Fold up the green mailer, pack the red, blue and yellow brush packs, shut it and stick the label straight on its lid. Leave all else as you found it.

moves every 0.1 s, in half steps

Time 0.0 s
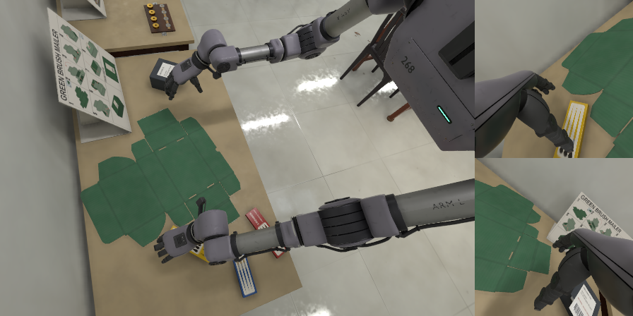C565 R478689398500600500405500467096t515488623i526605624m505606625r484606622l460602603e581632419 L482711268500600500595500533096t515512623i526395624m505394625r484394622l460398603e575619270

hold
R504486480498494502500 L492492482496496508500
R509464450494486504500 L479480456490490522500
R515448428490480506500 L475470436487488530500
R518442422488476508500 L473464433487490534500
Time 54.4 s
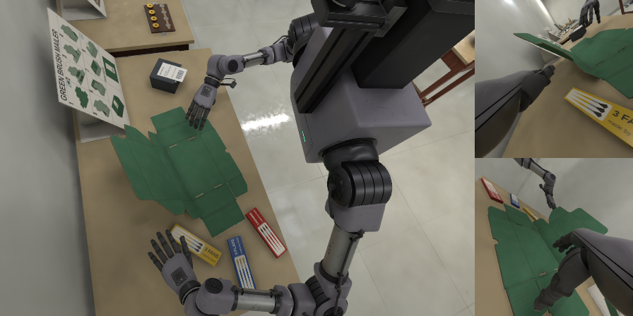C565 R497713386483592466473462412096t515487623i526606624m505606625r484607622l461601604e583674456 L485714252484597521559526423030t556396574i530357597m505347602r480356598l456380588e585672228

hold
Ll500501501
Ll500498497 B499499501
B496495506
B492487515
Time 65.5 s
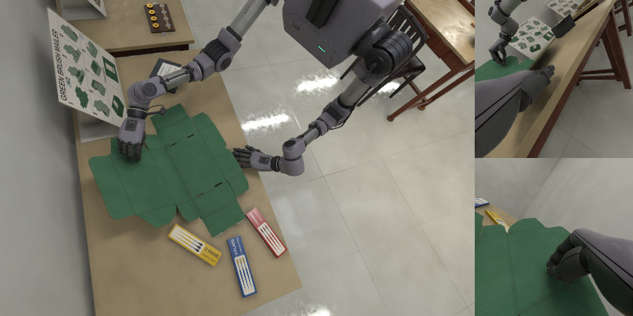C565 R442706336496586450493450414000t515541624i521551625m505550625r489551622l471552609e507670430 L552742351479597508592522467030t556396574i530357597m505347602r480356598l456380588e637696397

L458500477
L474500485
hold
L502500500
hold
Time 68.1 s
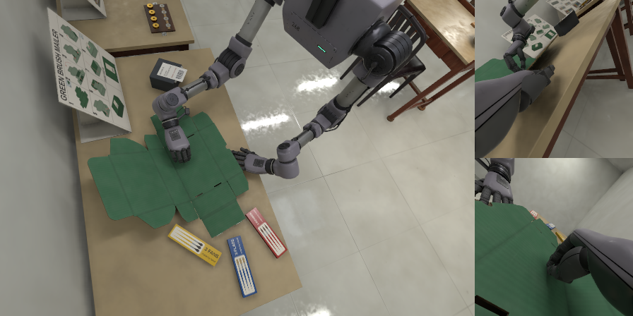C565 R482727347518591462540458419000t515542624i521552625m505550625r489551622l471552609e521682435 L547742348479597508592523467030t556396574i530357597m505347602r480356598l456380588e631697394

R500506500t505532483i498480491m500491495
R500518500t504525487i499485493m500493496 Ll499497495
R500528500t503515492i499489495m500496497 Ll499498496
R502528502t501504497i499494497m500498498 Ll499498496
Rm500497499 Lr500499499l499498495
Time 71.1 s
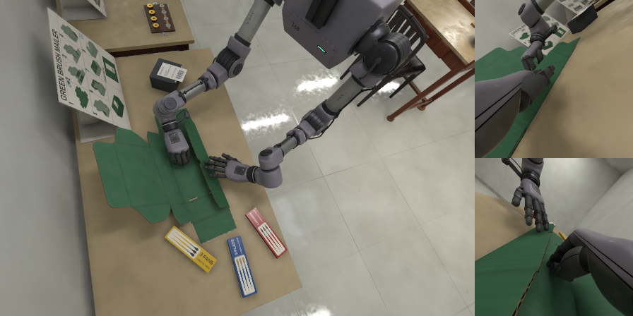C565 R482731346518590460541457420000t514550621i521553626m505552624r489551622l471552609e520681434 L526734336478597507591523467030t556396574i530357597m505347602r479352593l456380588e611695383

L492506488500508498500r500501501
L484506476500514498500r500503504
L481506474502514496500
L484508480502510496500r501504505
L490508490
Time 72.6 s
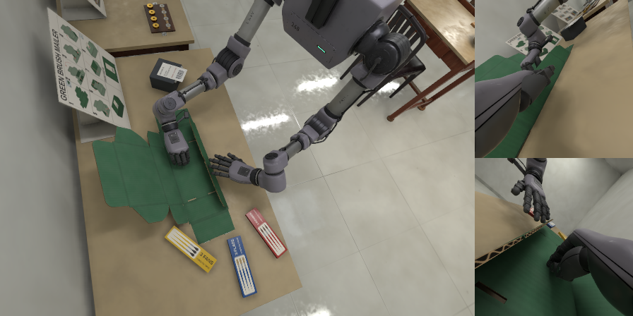C565 R481731345518590460541456420000t514550621i521553626m505552624r489551622l471552609e519681434 L531730335478597509587524457030t556396574i530357597m505347602r480358600l456379585e615695378

L554518525
L550526523r500499499
L546526521r500498497l500500499
L546506513r500497497l500501500
L546482501
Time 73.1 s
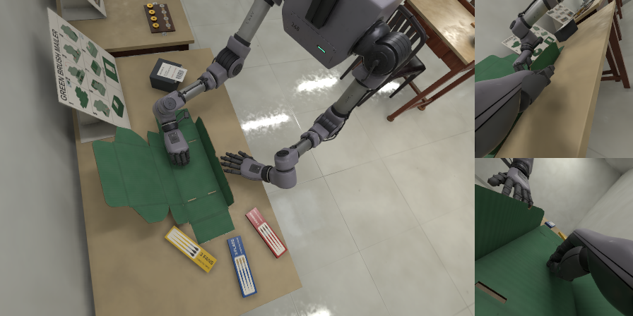C565 R481731346518590460541456420000t514550621i521553626m505552625r489551622l471552609e520681434 L543734340479597510588523457030t556396574i530357597m505347602r480356598l456378585e627697382

L548468495
L544470497l500499500
L530482499
hold
L504500504
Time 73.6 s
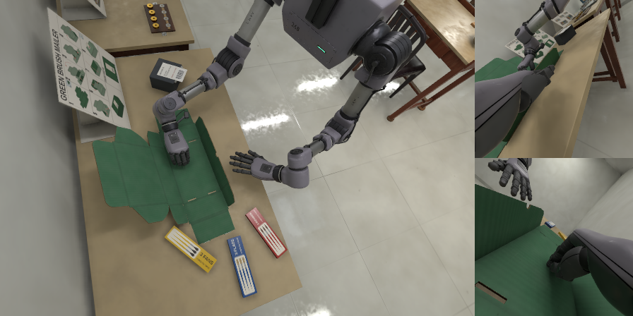C565 R481731345518590460541457420000t514550621i521553626m505552624r489551622l471552609e520681434 L551728338480597510588523457030t556396574i530357597m505347602r480355598l456378585e637695378

hold
L504496504
L504476504
L504450504
L504432502
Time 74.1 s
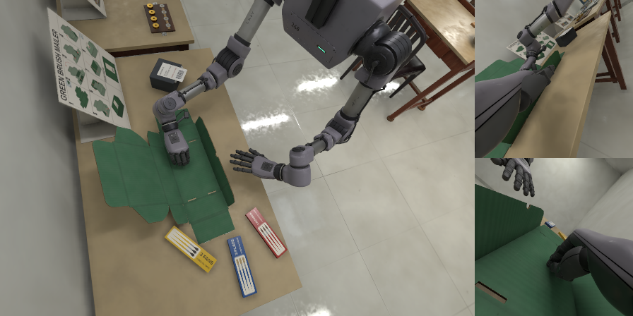C565 R481731345518590460541457420000t514550621i521553626m505552624r489551622l471552609e520681434 L551722338480597510588523457030t556396574i530357597m505347602r480355598l456378585e637695376

L504432502
L504458504
hold
hold
hold
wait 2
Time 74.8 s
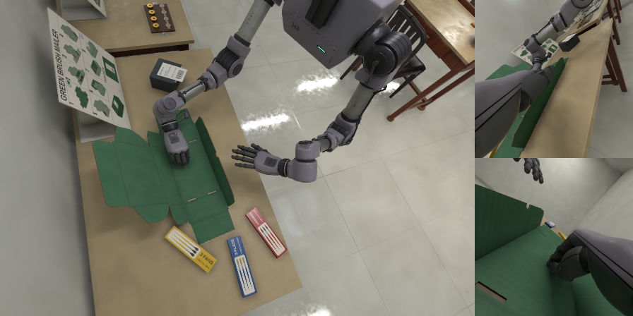C565 R481731345518590460541457420000t514550621i521553626m505552624r489551622l471552609e520681434 L551713338480597510588523457030t556396574i530357597m505347602r480355598l456378585e638695373

L506502504
L508502506
hold
hold
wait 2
B501501500
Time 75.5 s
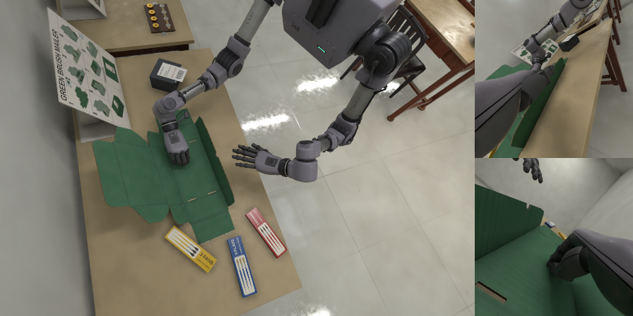C565 R481731345518590460541457420000t514550621i521553626m505552624r489551622l471552609e520681434 L551713339480597510588523457030t556396574i530357597m505347602r480355598l456378585e638694373

R512528514 B502501499
R514528516506498498500 B503502498
R514528518 B504502498
R514528520 B505503498
R516528520 B505504498
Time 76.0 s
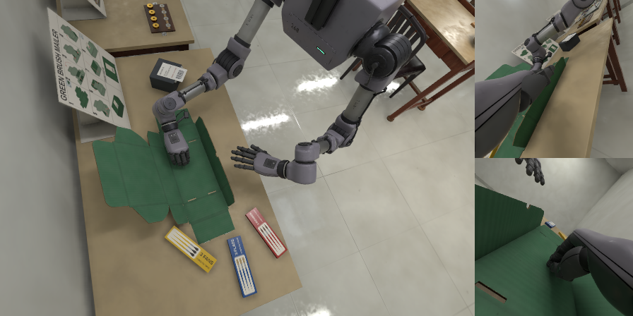C565 R481731346518590460541457420000t514550621i521553626m505552625r489551622l471552609e520682434 L550713337480597510587523457030t556396574i530357597m505347602r480355598l456378585e637694371

R516528522504498498500 B506505497
R518528524 B508505496
R521528526506498498500 B509505496
R521528526506498498500 B509506496
R521528528 B510507495
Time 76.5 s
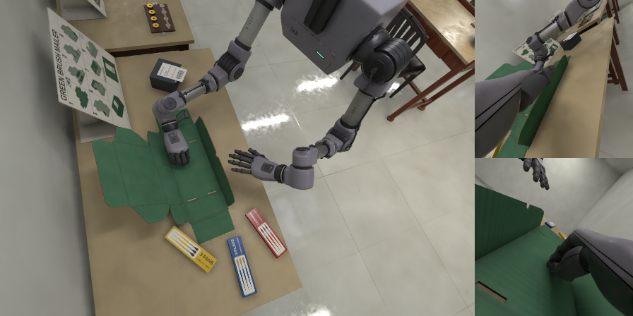C565 R481731346518590460541456420000t514550621i521553626m505552624r489551622l471552609e521684433 L547713332480597510587523455030t556396574i530357597m505347602r480355598l456378585e635694366

R523528528506498498500 B511507495
R525528530506496498500 B511507495
R525528532 B512508495
R525528532 B513508494
R527528531506498498500 B513508494
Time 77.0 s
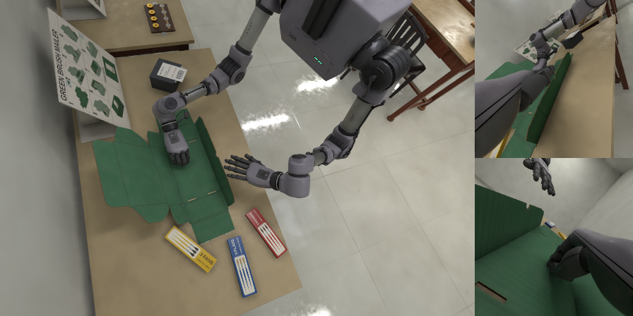C565 R481731345518590460540457420000t514550621i521553626m505552624r489551622l471552609e523687431 L543713326480597511586523454030t556396574i530357597m505347602r480355598l456378585e632694358

R527528533506496498500 B513509493
R527528533 B514509493
R529528533506496498500 B515510493
R527528535 B515509494
R527528535504496498500 B515510493
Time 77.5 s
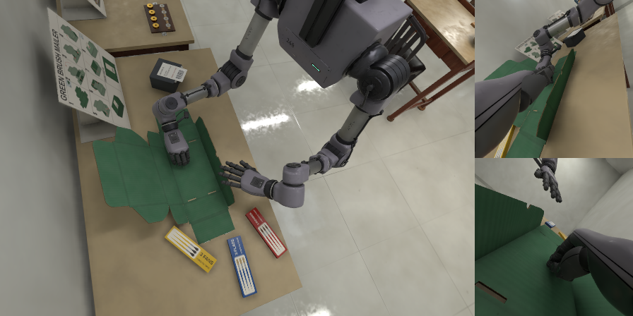C565 R481731346518590460541457420000t514550621i521553626m505552624r489551622l471552609e525690429 L538713319480597511585523452030t556396574i530357597m505347602r480355598l456378585e628694349

R527528535 B515509493
R527528535506496498500 B515510493
R527528533 B515509493
R527528533 B515510493
R527528533506498498500 B514509493
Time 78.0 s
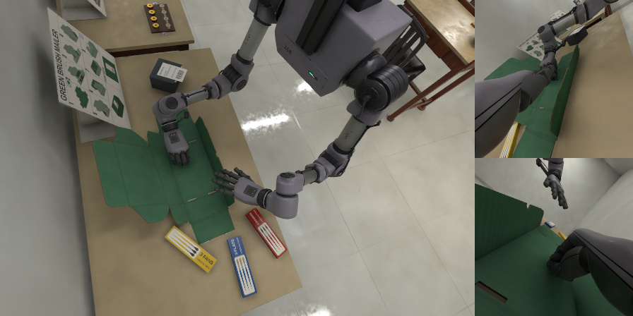C565 R481731346517590460540456420000t514550621i521553626m505552624r489551622l471552609e527693427 L533713311481597512583523450030t556396574i530357597m505347602r480355598l456378585e623694339

R525528534506496498500 B514509494
R525528534 B514509494
R525528534506496498500 B514509494
R525528532 B513508494
R525528530506498498500 B512508494
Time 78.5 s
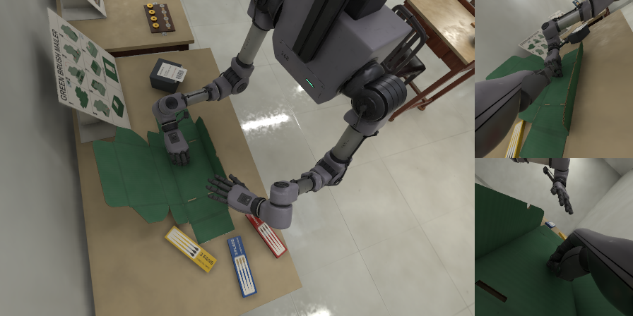C565 R481731346518590460541456420000t514550621i521553626m505553624r489551622l471552609e528695426 L528713305481597512582523448030t556396574i530357597m505347602r480355598l456378585e618694330

R523528530506498498500 B512508494
R523528528 B511507495
R521528528506498498500 B510506495
R521528526506498498500 B509506496
R519528526 B509506496
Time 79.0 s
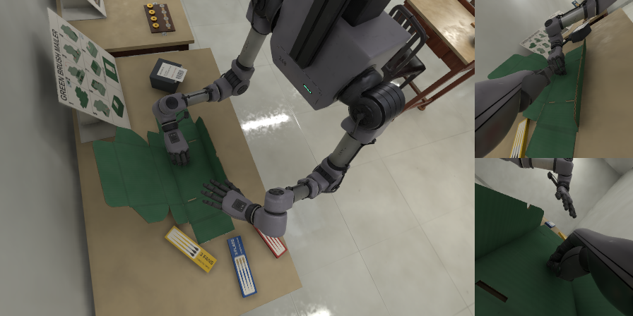C565 R481731346517590460541456420000t514550621i521553626m505553625r489551622l471552609e529696425 L524713300481597512581523446030t556396574i530357597m505347602r480355598l456378585e615694323

R518528524506498498500 B508506496
R518528522 B507505496
R516528520506498498500 B506504497
R516528518 B505503498
R514528518 B504502498
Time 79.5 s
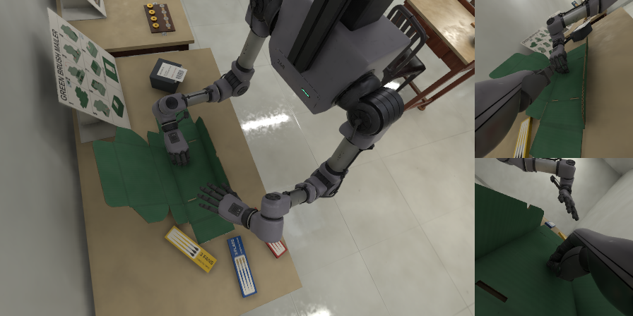C565 R481731346518590460541456420000t514550621i521553626m505553624r489551622l471552609e529696424 L521713297481597513581523445030t556396574i530357597m505347602r480355598l456378585e612694319

B503502499
R512528514 B502501499
hold
hold
R508526512
hold
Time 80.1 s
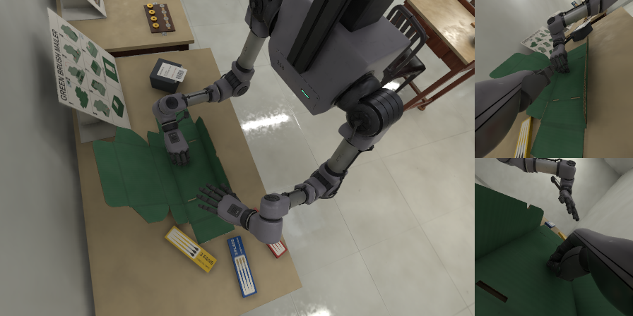C565 R481731346518590460540456420000t514550621i521553626m505553625r489551622l471552609e529696424 L521713296481597513580523445030t556396574i530357597m505347602r480355598l456378585e612694318

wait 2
Lt505503502i500503503m500501501
Lt521524515i498512512m500509508r500504503
Lt519553534i498520518m500520516r501511510l501504505
Lt492579545i497527520m500530518r503524518l502508508
Lt447589534i497526515m500530513r503527517l503514513
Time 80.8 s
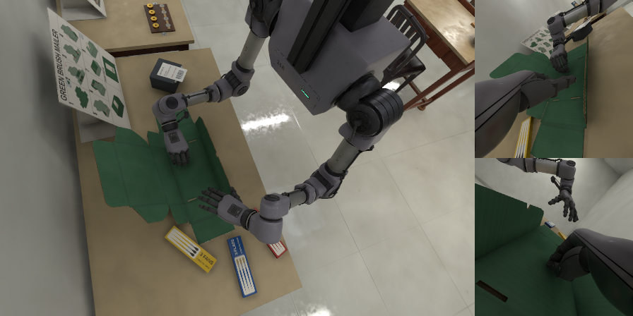C565 R481731346518590460540456420000t514550621i521553626m505553625r489551622l471552609e529696424 L521713296481597513580523445059t574447608i528377616m505368618r481368609l457382590e612694318

Rt505523485i498479490m500488496 Lt447563516m500526507l503515512
Ri498480490m500489496 Lt462533501r501515506
Rt505522485i498480491 Lt485513497l501506504
Rt504521485i498481491 Lt492501500i500499500r501506502l501503502
Rt503513491i499486495m500492498 L524496510504502504500t496495500i500502500m500505500r501506501l501504503
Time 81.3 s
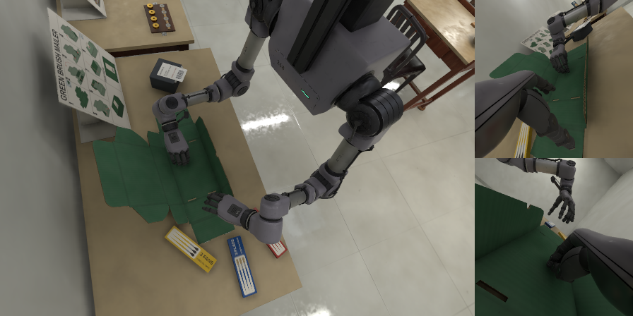C565 R481731346518590460540456420000t513550620i521552626m505553625r489551622l471552609e529696424 L521713296481597513580523445096t517510624i526398625m505393625r484393622l460397603e612694318

Rt501505495i499491497m500495499 L550488521508506510500t498491501i499506500m500508500r501508500l501506503
R510526510t500497499i500496499m500497501 L571486527512510514500t499490500i499509500m500510500r501510500l502508504
Rt500492501i500501500m500499502 L571486529516514518500t500490500i499509500m500510500r501510500l502507503
Rt501496501i500499499m500498501 L567494527518516520500t500490500i499510500m500510500r501510500l501506502
Rt502510497i499490497m500493499 L562502525520516520500t500489500i499510500m500511500r501510500l502507502
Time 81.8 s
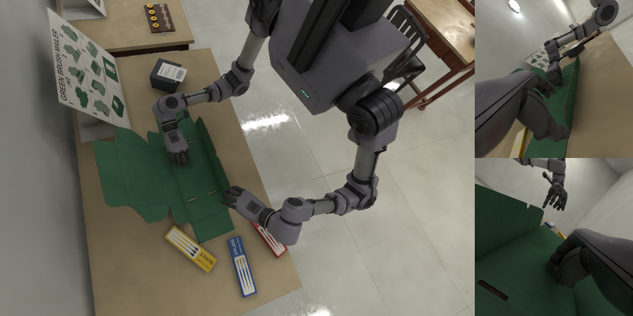C565 R481731346518590460540456420000t513545619i521553626m505554625r489551622l471552609e529696424 L535709302471592525571538441070t515495625i524410626m505408625r485408622l463411609e639682304

Rt504523490i499483492m500490496 L556508521522514522500t500489500i499510500m500511500r501510500l502508500
Rt505526487i498481491m500488496 L552510519522514522500t500489500i499510500m500511500r501510500l501507499
Ri498481490m500488495 L552510517520516522500t500490500i499511500m500511500r501511500l501506499
Rt506523487 L552508519520516522500t500491500i499511500m500511500r501511500l501506499
Ri498480490 L540506513514510516500t500491500i499511500m500511500r501511500l502508500
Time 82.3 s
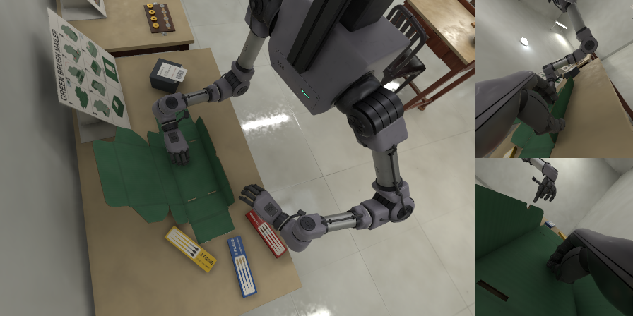C565 R481731346518590460540456420000t513550619i521552626m505554625r489551622l471552609e529696424 L547711308459579546553561441037t515478625i523428626m505426625r487425622l466423609e652666293

Lt500495500i499506500m500507500r500506500l502510500
Rt506523487m500487495 L506502504502502500500t500496500i500505500m500505500r500505500l501505500
Rt506522488i498481491m500488496 L504500504t500499499i500503499m500501500r500504500l501505500
Rt504515493i499485494m500490497 Lt500491497i499506498m500503499
Rt503507496i499490496m500493498 Lt500499500i500500499m500502500l500502500
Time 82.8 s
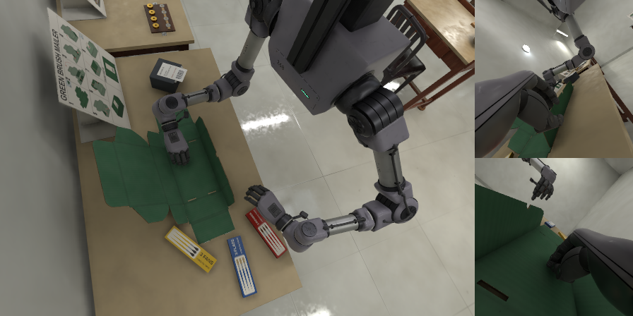C565 R481731346518590460540456420000t513550620i521552626m505554625r489551622l471552609e529696424 L549711308458576549550564442020t515471624i522437625m505434625r488435622l468434609e653665292

Rt502499500i500495499m500495500 Lt500497500i500502500m500501500
Rt501493502i500498500m500497501 Lt501491498i500505499m500502499
Rt501493502 Lt501484495i499508498m500504499
Rt502503499i499493498m500494499 Lt499504501i500496501m500500501
Rt503516493i499485494m500491497 L504502500t499510503
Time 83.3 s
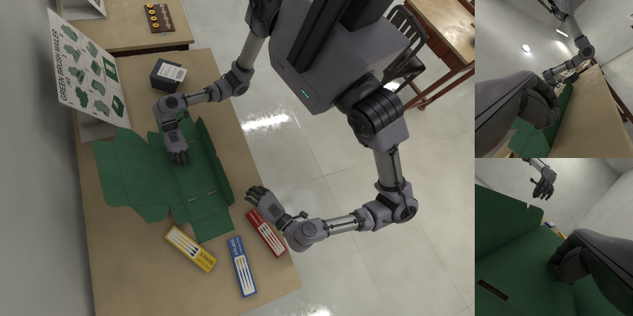C565 R481731346518590460540456420000t513547620i521553626m505554625r489551622l471552609e529696424 L549711308458577549550564442005t516460621i521442624m505438625r488435622l468434609e653665292

Rt505526486i498480490m500488495 L498520506
Rt506525486 L492546514m500499500
Rm500488495 L488562524
Rt506523487i498480490 L490564524
Rm500487495 L480546504
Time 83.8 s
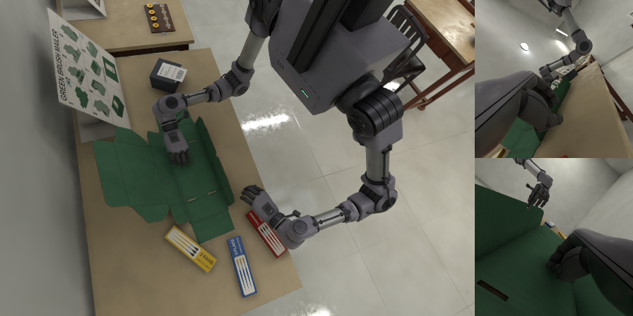C565 R481731346518590460540456419000t513550620i521552626m505554625r489551622l471552609e529696424 L547722312458576549550565442020t515470624i522436625m505436625r488435622l468434609e647677304

Ri498479490 L466518483500502498500
L453496467498506498500
Rt505518490i499482492m500488496 L449492467498506500500
Rt504511495i499487495m500491498 L446494475500506500500
Rt503503498i499492497m500493499 L446494481500506498500
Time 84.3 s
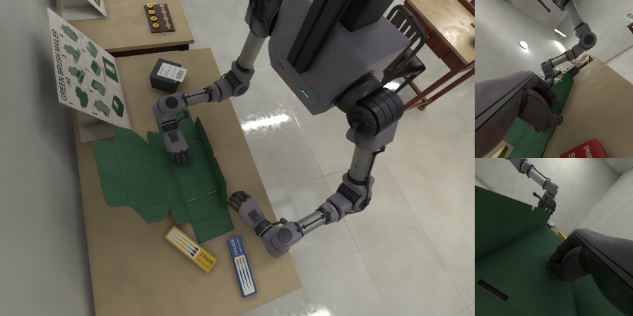C565 R481731346518590460540456419000t513550620i521552626m505554625r489551622l471552609e529696424 L534723305460576550548565440020t515470624i522436625m505435625r488435622l468435609e630686305

Rt502495501i500497499m500496500 L442494489500508498500
Rt501493501i500498499m500497500 L442494503500508500500
Rt501496501i500497499m500496500 L444494521500508500500
Rt503510496i499489496m500493498 L451492531498510500500
Rt505522490i499482492m500489496 L463494543498508500500
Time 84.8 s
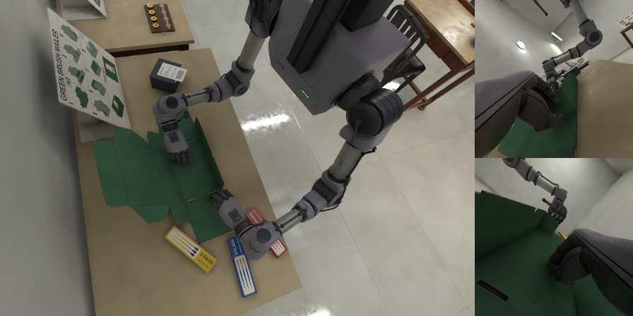C565 R481731346517590460540456420000t513547620i521552626m505554625r489551622l471552609e529696424 L519721307464577553543564437019t515470624i522436625m505437625r488435622l468434609e610692309

Rt506526487i498480490m500488495 L475498552
R510524510t506524487 L491508562500502498500
Rm500487495 L501516566
Rt506523487i498479490 L507516554i500497501
L511514536
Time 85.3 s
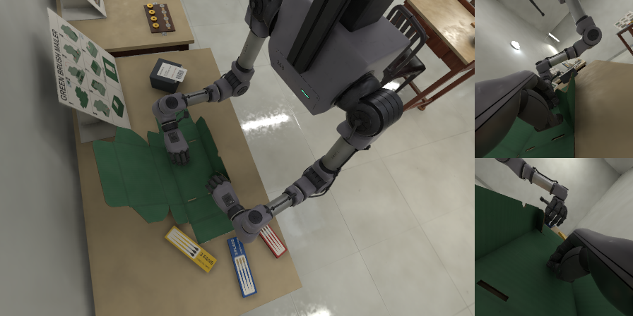C565 R481731346518590460540456419000t513551620i521552626m505554625r489551622l471552609e529696424 L515723321465577554542564435019t515470624i522437625m505436625r488435622l468434609e606696322

L508508520i500498500
Rt506522487i498480490m500487495 L506504508i500498500
Rt504514492i499485494m500490497 L504490486
Rt503506496i499490496m500492498 L501476464
Rt502498499i500495498m500495499 L501462454
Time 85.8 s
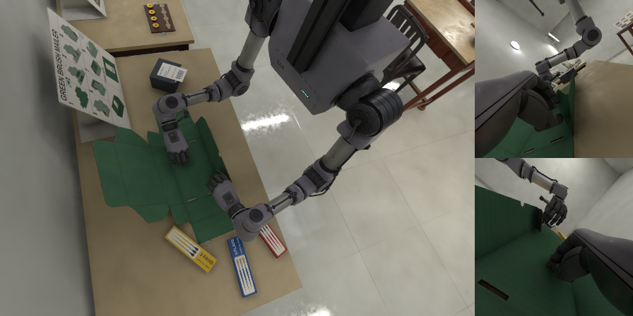C565 R481731346518590460540456419000t513550620i521552626m505554625r489551622l471552609e529696424 L515721319465577554542564435020t515470624i522434625m505436625r488435622l468434609e606695321

Rt501492502i500498500m500497501 L503448460
Ri500499500m500497501 L505432470i500501500
Rt501497501i500498499m500496500 L508422478
Rt503510496i499489496m500492498 L508442486
Rt505522489i499482492m500489496 L506474496i500501500
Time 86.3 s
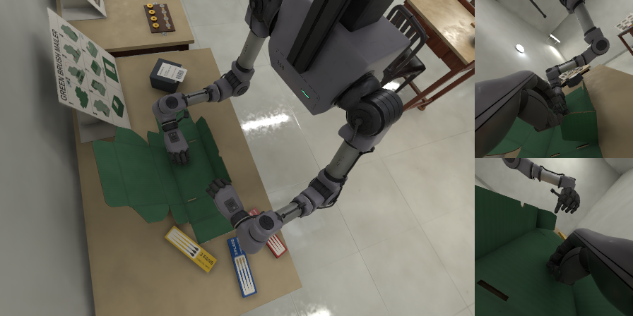C565 R481731346518590460540456420000t513547620i521552626m505554625r489551622l471552609e529696424 L516704311465577553542563435020t515470624i522435625m505436625r488435622l468434609e609692309

Rt506526486i498481490m500488495
Rt506524487i498481490
Rt506524487
Rm500487495
Rt507523487i498480490
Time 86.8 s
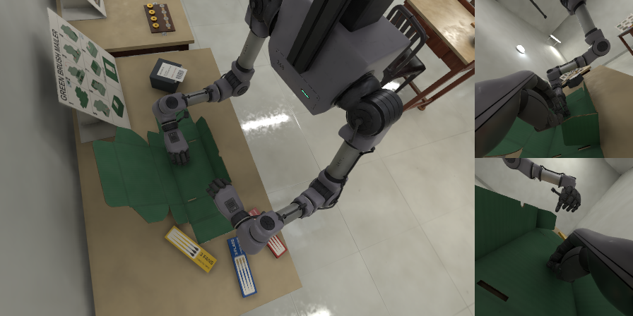C565 R481731346518590460540456419000t513550620i521551625m505554625r489551622l471552609e529696424 L515704311465577554542564435020t515470624i522436625m505436625r488435622l468434609e609692309

Rt507523487 L492496488502494500500
Rt505519489i499483492m500488495 L471488465502486500500
Rt504512494i499487495m500491497 L453492443500480500500
Rt503503498i499492498m500493499 L443508431500478500500
Rt502495501i500497500m500496500 L439524427500478500500
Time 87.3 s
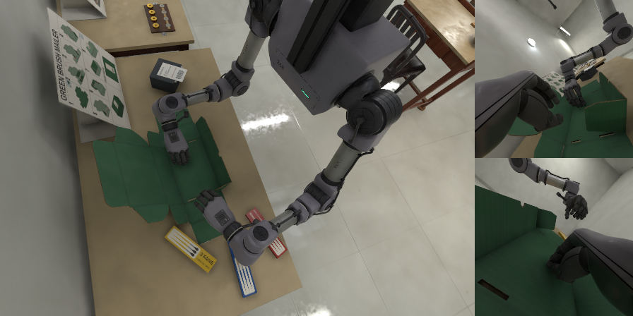C565 R481731346518590460540457419000t513549620i521552626m505554626r489551622l471552609e529696424 L504703298458576549550565443020t515470624i522436625m505436625r488435622l468434609e603690304

Rt501493501i500499499m500496500 L439536425500478500500
Rt501494501m500497500 L443542429498480500500
Rt503508497i499491497m500493499 L443546431498480500500
Rt505521490i499485493m500490496 L447544437498480500500
Rt506526486i499482491m500488495 L449542441500482500500
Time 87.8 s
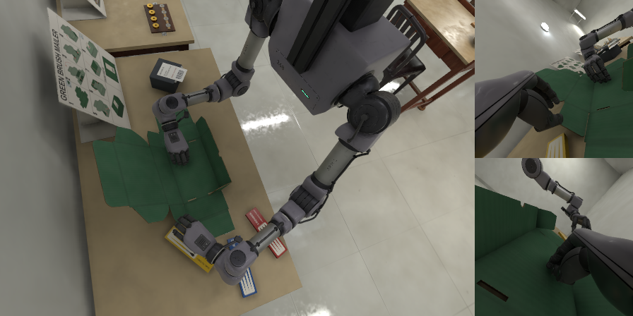C565 R481731346517590460540457419000t512548619i521550625m505554625r489551622l471552609e530696424 L487714279450576541559565452020t515470624i522436625m505436625r488435622l468434609e587686298

Rt506525487 L451538441500482500500
L449534439498482500500
Rm500487495 L465526457498486500500
Rt507523487 L486514482
Rt507524487i498481490 L494512508
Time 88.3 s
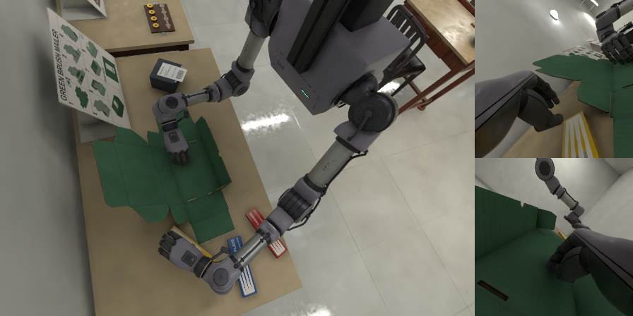C565 R481731346518590460540457419000t512550620i521551625m505554625r489551622l471552609e530696424 L477719268445576536563565459020t515470624i522436625m505436625r488435622l468434609e574678292

L489516528
Rt505516491i499486493m500489496 L481522540
Rt504508496i499490496m500492498 L479522544
Rt503499500i500495499m500494499 L479522544
Rt502493502i500499500m500496500 L479522544
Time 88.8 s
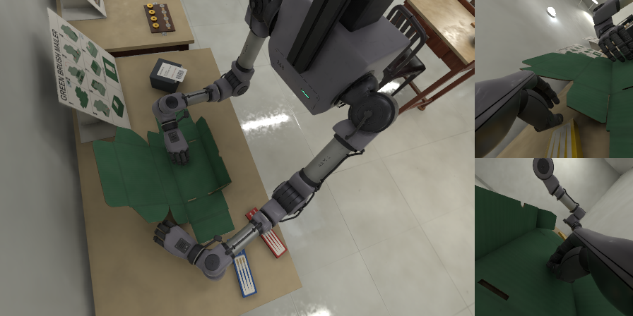C565 R481731346518590460540457419000t512548620i521552626m505555626r489551622l471552609e529696424 L471724278445576536564565459020t515470624i522436625m505436625r488435622l468434609e571681298

Rt501493501i500499500 L503516536
Rt502502499i500494498m500495499 L537504527500502500500
Rt504515494i499487495m500491497 L564498523500504498500
Rt506526486i498481490m500487494 L568494521500506498500
Rm500487495 L566492521500508500500
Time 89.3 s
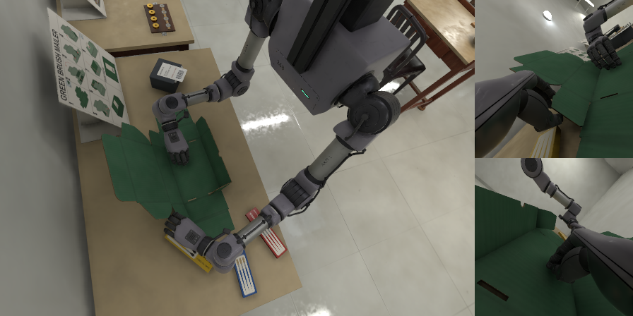C565 R481731346518590460540456420000t512550620i521550625m505554625r489551622l471552609e529696424 L481723284447576537563565456021t515470624i522433626m505436625r488435622l468434609e580687304

L568494523502512500500
Rt507523487 L565490529502514500500i500503499
Rt507524487i498481490 L555486537500516500500
L539488547500518500500
L523490558502518500500
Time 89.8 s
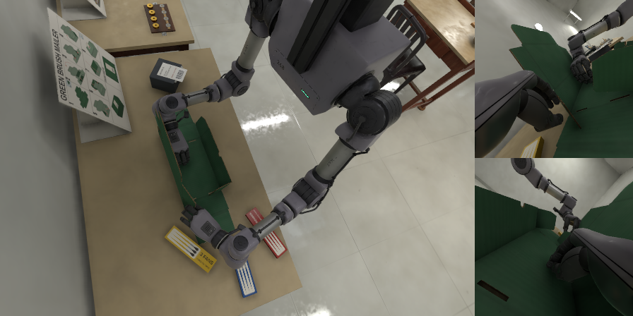C565 R481731346518590460540456419000t512551620i521551625m505554625r489551622l471552609e529696424 L494720293452576543556565448019t515470624i522438625m505436625r488435622l468434609e592691307

Rt506519489i499483492m500488495 L501492562502514500500
Rt504512494i499488495m500491497 L485498562
Rt503504498i499493498m500494499 L471506561502504500500i500496501
Rt502495501i500498500m500496500 L459516557m500496501
Rt501493501i500499500m500497500 L459524549i500498501m500494502
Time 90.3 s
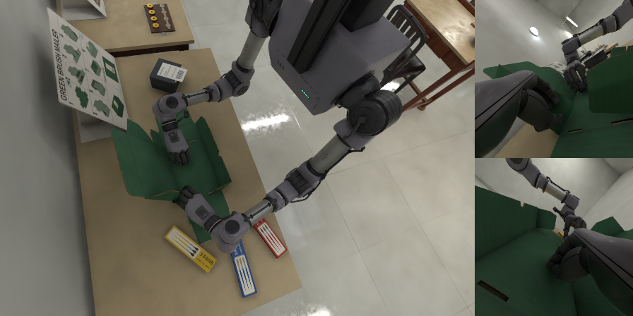C565 R481731346518590460540457419000t512548620i521552626m505554626r489551622l471552609e529696424 L487721307454576547554566447019t515470624i522436625m505437625r488436622l468434609e587693316

Rt502501499i500495498m500495499 L467528535
Rt504514493i499487494m500491497 L482524518
Rt506526486i498481490m500487495
Rt506525487 L510492498m500501500
L524474490
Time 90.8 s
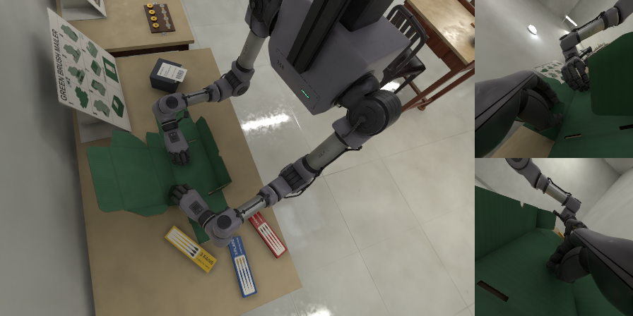C565 R481731346518590460540456419000t512550620i521551625m505554625r489551622l471552609e529696424 L485723310454576546554565447020t515470624i522435626m505435626r488436622l468434609e582693320

L530456481r500499500
Rt507523487i498480490m500486494 L532442479
L530426477
L530418479
Rt505516491i499485493m500489496 L522438488
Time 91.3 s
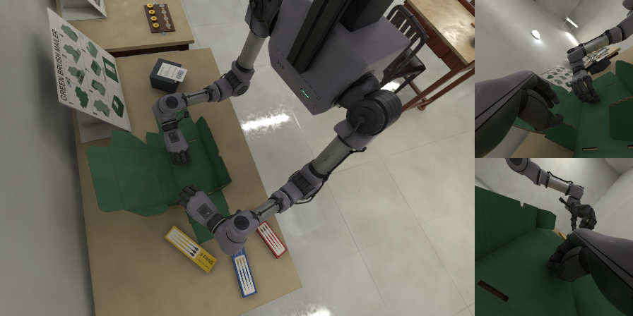C565 R481731346518590460540456419000t512550620i521551625m505554625r489551622l471552609e529696424 L491705304454576546554565446020t515470624i522435626m505435626r488435622l468434609e589693314

Rt504508496i499490496m500492498 L512470496
Rt503500499i500495498m500495499
Rt502493502i500499500m500497500
Ri500499500
Rt502496502i500498500m500496500
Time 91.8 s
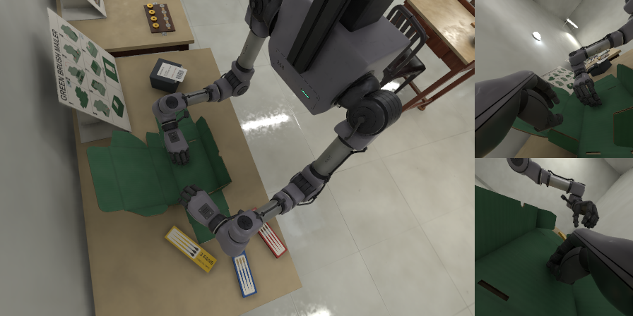C565 R481731346518590460540457419000t512547620i521552626m505554625r489551622l471552609e529696424 L492703304454576546554565446020t515470624i522435626m505435626r488435622l468434609e591692312

Rt503510496i499490496m500492498
Rt505521489i499483492m500488496 L504502498494504500500t500502500i500498500m500498500r500498500l500498500
Rt506525486i498481490m500487495 L504500492482510500500
Rm500487495 L504496488474514501500t500502500r500499500
L504494486470516499500
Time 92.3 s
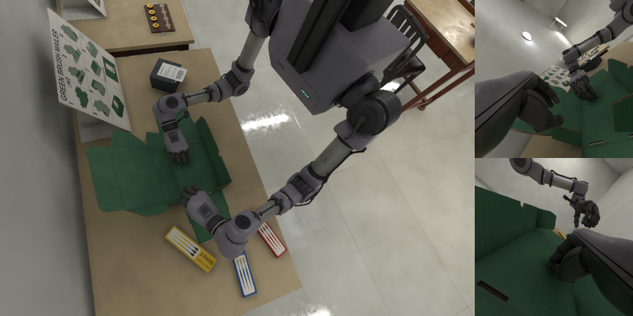C565 R481731346518590460540456419000t512550620i521551625m505554625r489551622l471552609e529696424 L492703301457581539549557434024t515472624i522433626m505433626r487433622l468433609e588692311

Rt507524487i498481490m500487494 L506496488470516499500
L506500488472516501500
L506516492472516501500
Rt506520489i499483492m500488496 L504538496472516499500
Rt504512493i499487495m500491497 L500550502478512498500
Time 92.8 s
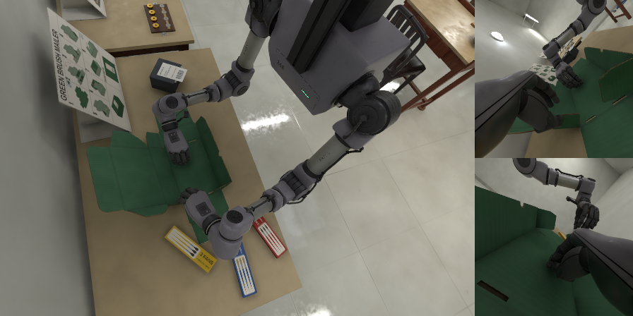C565 R481731346518590460540457419000t512551620i521551625m505554626r489551622l471552609e529696424 L492707298461589523538538416024t515473624i522433626m505433626r487433622l468433609e580690312

Rt503504497i499492497m500493498 L492550508
Rt502496501i500497500m500495500 L486548510496500500500
Rt502493502i500499500m500497501 L484546510
Rt501494501 L490536510
Rt502500500i500496499m500495500 L498520506
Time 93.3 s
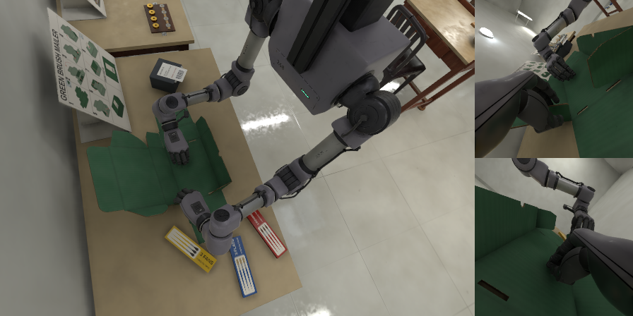C565 R481731346518590460540457419000t512546620i521551626m505554626r489551622l471552609e529696424 L488718300461590520537536414024t515473624i522433626m505433626r487433622l468433609e576690317

Rt504514494i499488495m500491497
Rt506525487i499482491m500488495
Rt506525487i499482491m500488495 Lt500496500i500505500m500505500r500504500l501503500
Lt500494500i499506500m500506500r500505500l501505500
Rt507523487m500487495 Li499506500m500506500r500505500l501505500
